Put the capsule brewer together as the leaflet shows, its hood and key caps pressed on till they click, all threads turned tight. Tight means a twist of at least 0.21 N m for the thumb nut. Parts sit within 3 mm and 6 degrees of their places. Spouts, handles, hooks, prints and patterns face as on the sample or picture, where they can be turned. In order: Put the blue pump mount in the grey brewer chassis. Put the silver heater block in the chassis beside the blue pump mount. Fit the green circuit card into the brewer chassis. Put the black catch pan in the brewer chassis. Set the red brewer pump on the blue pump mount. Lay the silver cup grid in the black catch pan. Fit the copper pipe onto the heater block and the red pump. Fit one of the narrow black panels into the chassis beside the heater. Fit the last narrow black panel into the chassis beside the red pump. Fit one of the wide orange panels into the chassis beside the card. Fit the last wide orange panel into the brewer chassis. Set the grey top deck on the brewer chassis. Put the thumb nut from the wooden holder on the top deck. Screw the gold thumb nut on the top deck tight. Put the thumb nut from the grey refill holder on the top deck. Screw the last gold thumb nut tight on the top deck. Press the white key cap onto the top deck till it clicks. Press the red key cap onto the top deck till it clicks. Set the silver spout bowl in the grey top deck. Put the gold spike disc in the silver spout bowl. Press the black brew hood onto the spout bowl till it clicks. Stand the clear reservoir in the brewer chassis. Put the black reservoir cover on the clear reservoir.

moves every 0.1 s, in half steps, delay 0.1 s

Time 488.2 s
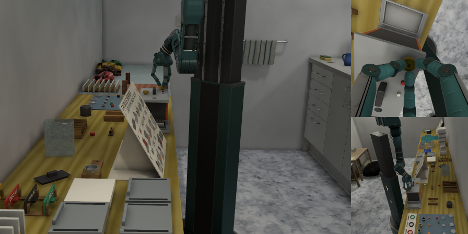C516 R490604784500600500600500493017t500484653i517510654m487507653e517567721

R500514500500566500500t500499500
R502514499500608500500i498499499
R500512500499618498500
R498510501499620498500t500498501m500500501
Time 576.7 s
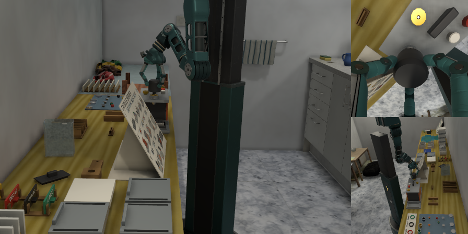C516 R482595736499600500598501521050t500469652i530517652m470517652e527569689

Ri465483482m535485482
Ri465483481m535485482
Rt500525490i465483481m535485482
Ri465483481m535485482
Ri465483481m535485482
R498500501i465483481m535485482
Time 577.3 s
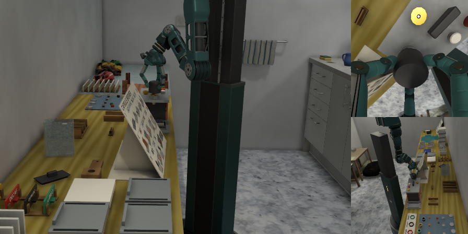C516 R482596736499600500598501522050t500468652i530517652m470517652e528569689

Ri465483481m535485482
Ri465483481m535485482
Ri464483481m535485482
Ri464483481m535485482
Ri464483481m535485482
R498504501i464483481m535485482
R496508499502500499500i464483481m535485482
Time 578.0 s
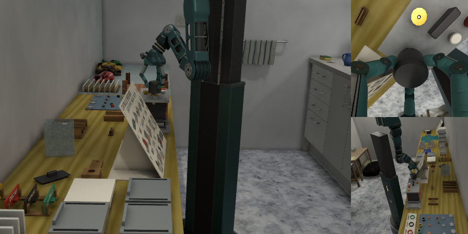C516 R481596736499600500598501522050t500468652i530517652m470517652e527569689

R497510499i464483481m535485482
R500508500i464483481m535485482
R500506500i464483481m535485482
Ri464483481m535485482
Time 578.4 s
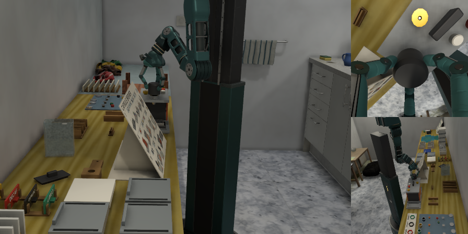C516 R481598737499600501598500522050t500468652i530517652m470517652e528569688

Ri464483481m535485482
Ri464483481m535485482
Ri464483481m535485482
R502500499i464483481m536485482
R501504497499500498500i464483481m536485482
R501508497i464483481m536485482
